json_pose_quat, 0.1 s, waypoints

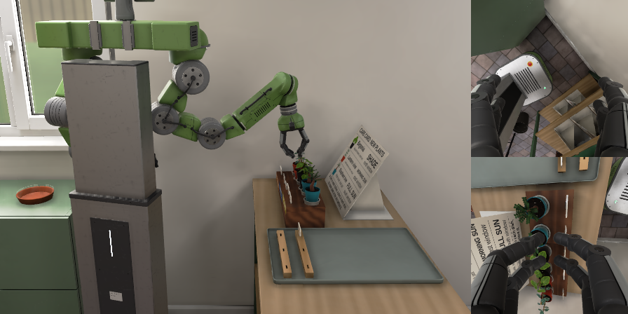R 255 -528 266, 7 -17 -98, -25 95 -19, 11, tips 19 -14 146, 18 13 147, -18 13 147, -18 -13 147. L 340 150 117, 0 0 -100, 87 -49 0, 126, tips 18 74 147, 18 -74 147, -18 -74 147, -18 74 147. Base. Camera -1424 -780 797, 91 26 -31, 27 -96 -1
{"right": {"position": [0.255, -0.528, 0.266], "rotation": [0.026, -0.131, 0.987, -0.090], "gripper": 0.011, "thumb": [0.019, -0.014, 0.146], "index": [0.018, 0.013, 0.147], "middle": [-0.018, 0.013, 0.147], "ring": [-0.018, -0.013, 0.147]}, "left": {"position": [0.340, 0.150, 0.117], "rotation": [0.001, 0.863, 0.505, 0.000], "gripper": 0.126, "thumb": [0.018, 0.074, 0.147], "index": [0.018, -0.074, 0.147], "middle": [-0.018, -0.074, 0.147], "ring": [-0.018, 0.074, 0.147]}, "base": [0.000, 0.000, 0.000]}

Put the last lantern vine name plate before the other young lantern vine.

{"right": {"position": [0.160, -0.558, 0.241], "rotation": [0.014, -0.130, 0.989, -0.066], "gripper": 0.010}, "left": {"position": [0.340, 0.149, 0.117], "rotation": [-0.001, 0.864, 0.503, -0.002]}}
